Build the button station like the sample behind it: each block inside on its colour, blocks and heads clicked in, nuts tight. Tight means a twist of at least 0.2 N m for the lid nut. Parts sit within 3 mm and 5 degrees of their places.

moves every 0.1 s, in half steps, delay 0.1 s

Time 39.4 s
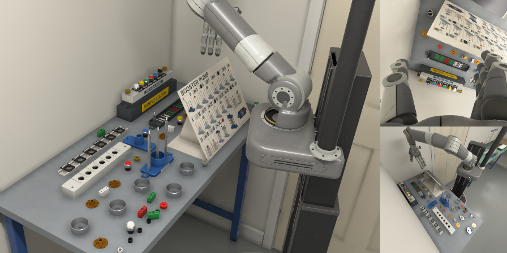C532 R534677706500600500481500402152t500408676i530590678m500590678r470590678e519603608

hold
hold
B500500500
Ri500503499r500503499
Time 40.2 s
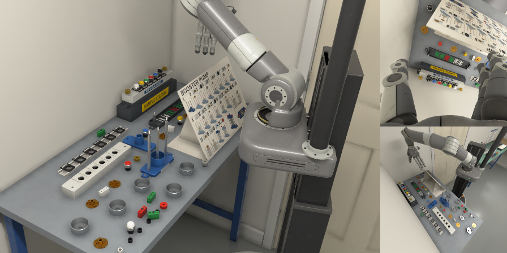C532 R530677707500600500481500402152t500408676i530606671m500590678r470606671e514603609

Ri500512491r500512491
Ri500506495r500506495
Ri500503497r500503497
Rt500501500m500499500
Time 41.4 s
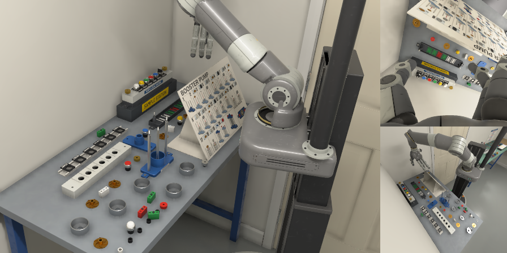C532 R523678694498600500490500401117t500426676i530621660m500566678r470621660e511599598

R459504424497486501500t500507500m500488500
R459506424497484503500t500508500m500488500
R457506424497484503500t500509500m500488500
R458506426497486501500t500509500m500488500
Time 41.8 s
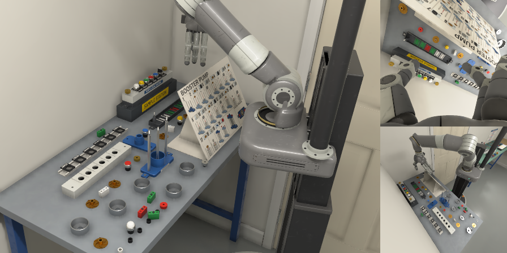C532 R514679677496600499502499400094t500434676i530621660m500552678r470621660e508595583

R456506426497486501500t500510499m500488500
R457506424497484503500t500510500m500488500
R457508424497484503500t500510500m500488500
R459506424497484503500t500509500m500488500
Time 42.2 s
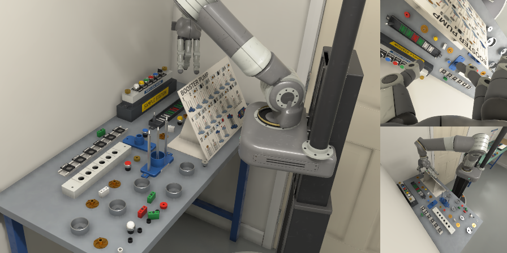C532 R504681661495600497513498401069t500445676i530621660m500537678r470621660e509592568

R456506426497484503500t500511500m500488500
R456506426497486501500t500512500m500489500
R459510424497486501500t500512500m500495500
R459516424497484503500t500512500m500496500
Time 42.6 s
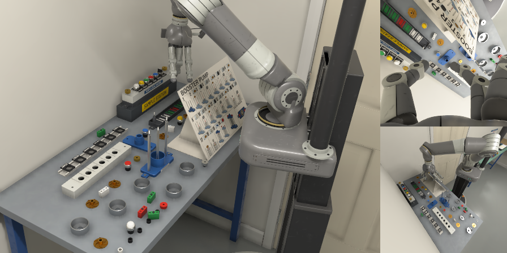C532 R495682644493600495524497403044t500457676i530621660m500524678r470621660e511590554

R459522429497484503500t500512500e514496454
R461528431497486501500t500513500e511502457
R459532431497486501500t500509500
R459534429497486503500t500509497i500502498m500485495r500502498
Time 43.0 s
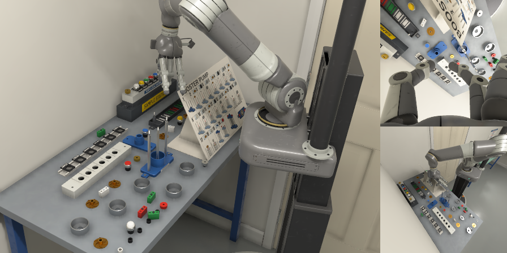C532 R486688628492599493535496407028t500470676i530621660m500521678r470621660e514590542

R459532429497486503500t500504500i500504497m500499500r500504497
R461532431497486501500t500510497i500502498m500488495r500502498
R461534431497486501500t500502501i500504496m500507502r500504496
R459534431497486503500t500500501i500502498r500502498
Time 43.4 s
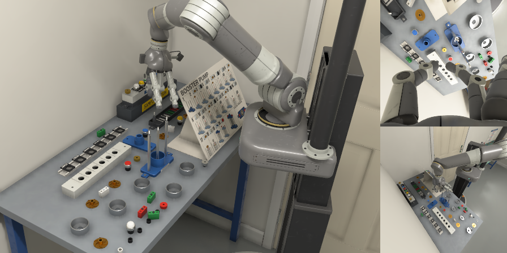C532 R477695612492599491545495411011t500478675i530623659m500512675r470623659e515593533

R461532431497486503500
R461532431497486503500
R462538434497486503500
R463546436497486501500
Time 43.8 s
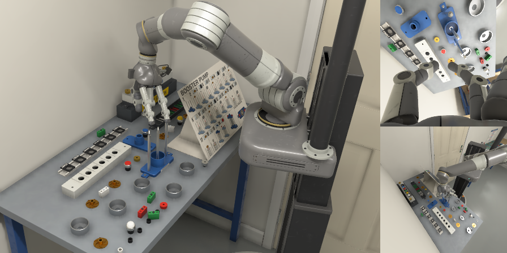C532 R468703597491599488555495416020t500477676i530624657m500520678r470624657e515596525

R465550439497488501500
R466554441497488503500
R468554442497488503500
R468554442497488501500
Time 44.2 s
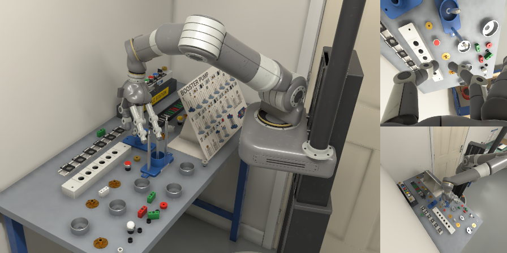C532 R460714584492599485563494422020t500477676i530624657m500520678r470624657e514602519

R467554444499488502500
R466556441497488503500
R466554441497488503500
R467554444497490501500
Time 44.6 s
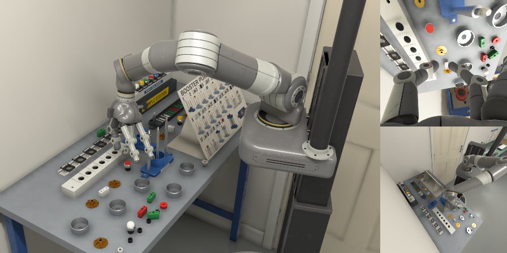C532 R453726571492598483570493429020t500477676i530624657m500520678r470624657e511610514

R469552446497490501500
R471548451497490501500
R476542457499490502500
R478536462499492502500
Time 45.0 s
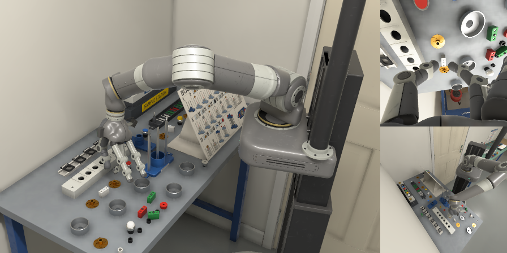C532 R446738559494598481575492434020t500477676i530624657m500520678r470624657e509619510

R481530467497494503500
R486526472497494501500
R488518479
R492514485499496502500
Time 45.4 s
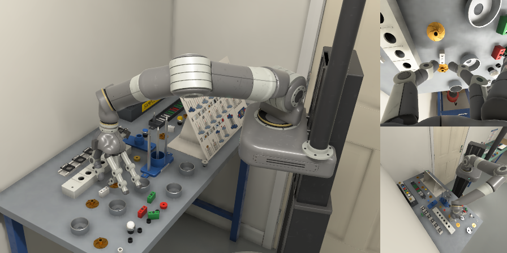C532 R442744552494598480578492438020t500477676i530624657m500520678r470624657e508624508

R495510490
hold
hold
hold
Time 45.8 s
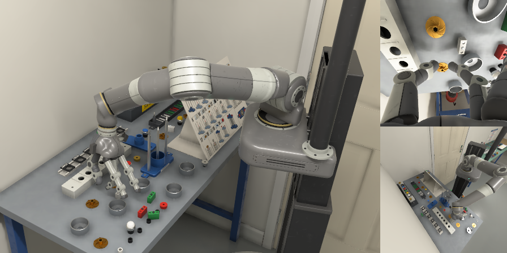C532 R441746550493598480579493439020t500477676i530624657m500520678r470624657e507626508

hold
R502482501500496500500
R502468501501490498500
R504474501503474499500
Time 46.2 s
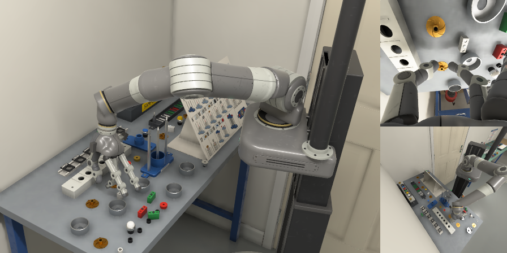C532 R441743550494598479580493441020t500477676i530624657m500520678r470624657e508624508

R506488500503456497500
R508498500505442497500
R510500501507434498500
R513502498507430498500
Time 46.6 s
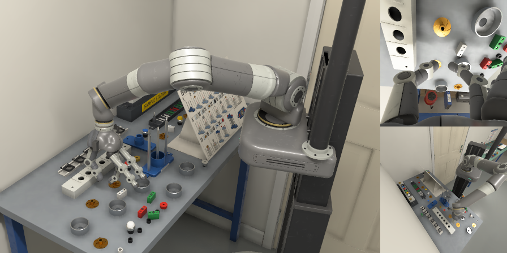C532 R443741551502598482596493473020t500477676i530624657m500520678r470624657e508620511

R511502499507428498500
R511502499506428500500e505492497
R511500499508430502500
R513502498508428502500
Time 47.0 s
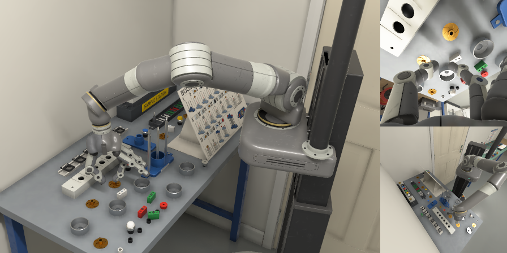C532 R446741551510599491596493527020t500477676i530624657m500520678r470624657e508618512

R515502498508428502500
R515502498505430504500
R515500498505430506500
R515502498505428506500
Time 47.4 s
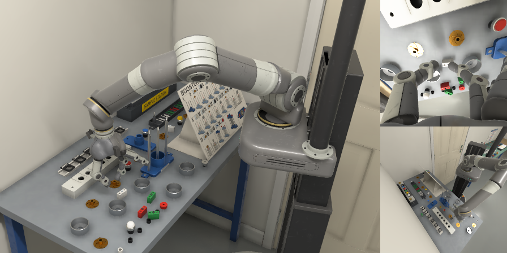C532 R449742551509600501568493573020t500477676i530624657m500520678r470624657e511613512

R515502500505428506500
R515502500505428506500
R515500500502428507500
R515500500502430507500
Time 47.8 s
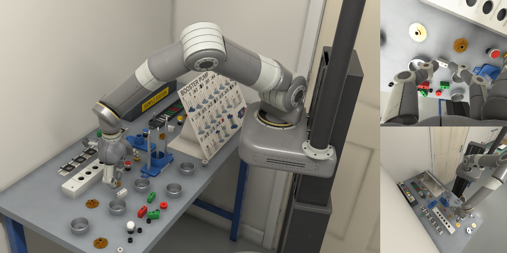C532 R452742551502600508518492598020t500477676i530624657m500520678r470624657e514606514

R516502503500430506500
R516502503498428506500
R514500502498430508500
R514500502498434508500
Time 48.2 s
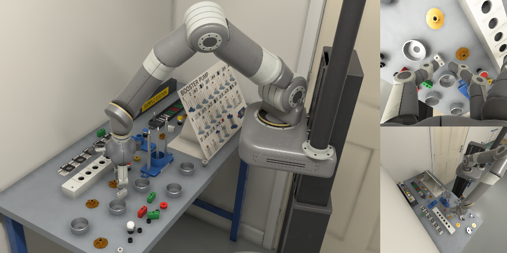C532 R455743551493600506465492593020t500477676i530624657m500520678r470624657e516597523

R512502502496440505500
R510506503497450503500
R508510502497460501500
R506512500497472501500
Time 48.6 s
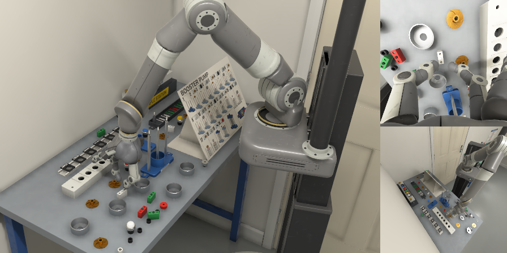C532 R457744551488599500429492570020t500477676i530624657m500520678r470624657e515590537

R504514499497482501500
R502510501498490499500
hold
hold
